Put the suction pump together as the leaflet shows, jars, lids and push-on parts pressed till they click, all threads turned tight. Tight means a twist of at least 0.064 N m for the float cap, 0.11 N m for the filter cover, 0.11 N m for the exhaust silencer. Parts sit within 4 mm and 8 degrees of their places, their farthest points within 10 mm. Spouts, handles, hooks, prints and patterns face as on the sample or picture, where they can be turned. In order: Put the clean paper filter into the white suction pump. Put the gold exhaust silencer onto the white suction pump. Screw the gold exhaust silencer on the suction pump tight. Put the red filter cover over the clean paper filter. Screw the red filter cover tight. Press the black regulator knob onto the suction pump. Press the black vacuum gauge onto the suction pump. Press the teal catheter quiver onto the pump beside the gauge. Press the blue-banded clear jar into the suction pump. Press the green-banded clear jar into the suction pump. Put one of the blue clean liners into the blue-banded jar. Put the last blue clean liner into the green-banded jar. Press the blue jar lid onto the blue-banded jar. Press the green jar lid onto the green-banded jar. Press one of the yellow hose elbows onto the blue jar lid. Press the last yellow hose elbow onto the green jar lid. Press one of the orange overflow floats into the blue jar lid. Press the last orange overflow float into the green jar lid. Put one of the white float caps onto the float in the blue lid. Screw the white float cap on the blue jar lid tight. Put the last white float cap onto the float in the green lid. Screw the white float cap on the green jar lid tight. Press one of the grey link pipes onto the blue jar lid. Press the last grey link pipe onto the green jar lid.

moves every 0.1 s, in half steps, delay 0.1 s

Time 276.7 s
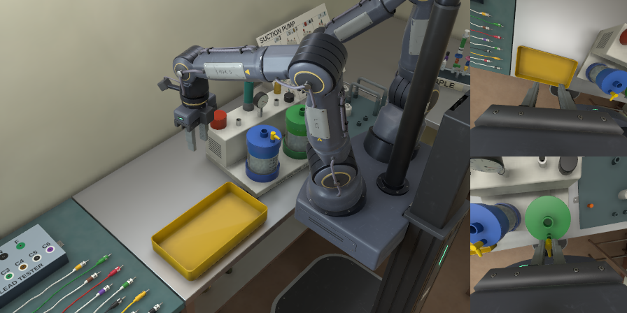C541 R565724561500600500577500564013e619612540 L480699491500600500557500582039e543616451

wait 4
R503498503
hold
hold
hold
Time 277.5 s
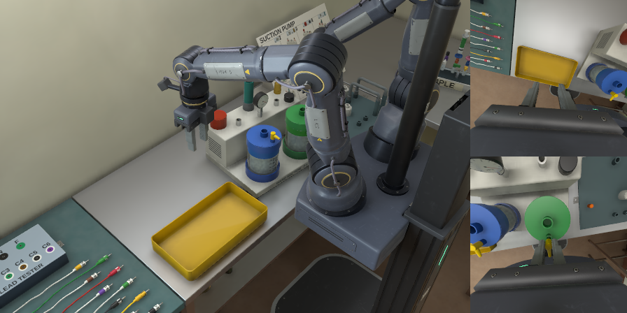C541 R565724562500600500577500564013e619612540 L481699491500600500557500582039e543616451

hold
R503500500
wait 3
R503504497
R503508497
R503514500
R503516500
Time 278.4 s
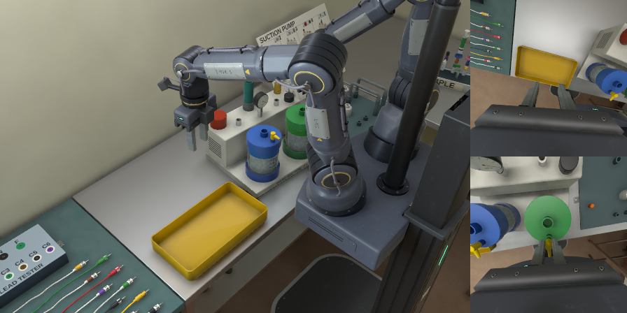C541 R565726561500600500577500564013e618612540 L481699491500600500557500582039e543616451

R503510500
hold
hold
R501510499
